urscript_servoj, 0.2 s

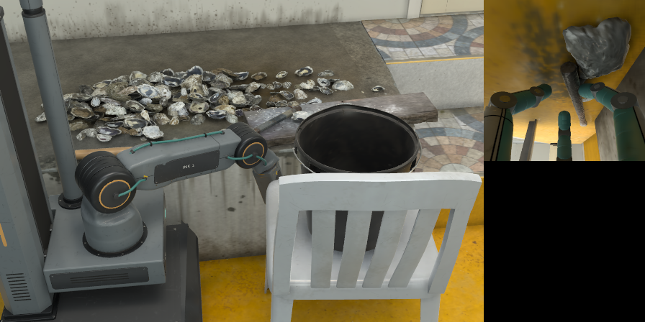R joints -27 91 72 -127 21 85, 651 224 28, 51 -5 -86, 50 83 25, 41, tips 0 -27 147, 25 15 147, -24 14 147. Torso joints 12. Camera 294 -1275 1526, 6 81 -58, 100 -9 -2
servoj([-0.4699, 1.5861, 1.2587, -2.2128, 0.3745, 1.4873])
rq_move(182)
set_thumb([0.000, -0.027, 0.147])
set_index([0.025, 0.015, 0.147])
set_middle([-0.024, 0.014, 0.147])
set_torso([0.012])

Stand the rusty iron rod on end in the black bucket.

servoj([-0.4695, 1.5867, 1.2842, -2.2591, 0.4304, 1.5362])
rq_move(183)
set_thumb([0.000, -0.028, 0.147])
set_index([0.025, 0.014, 0.147])
